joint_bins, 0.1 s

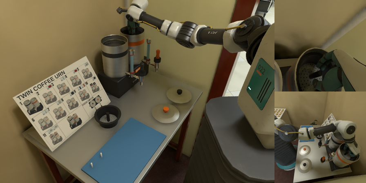R joints 34 60 54 20 -76 46, 377 -792 311, 0 0 -100, 22 -98 0, 32, tips 15 23 124, 24 70 125, 6 70 125, -10 40 66, -21 39 59. Torso joints 449. Base. Camera 406 390 833, -4 -77 -64, -100 5 1

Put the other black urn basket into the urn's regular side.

133 129 130 126 122 125 85 128 128 128 128 128 128 128 128 128 128 128 128 128 128 128 128 128 128 128
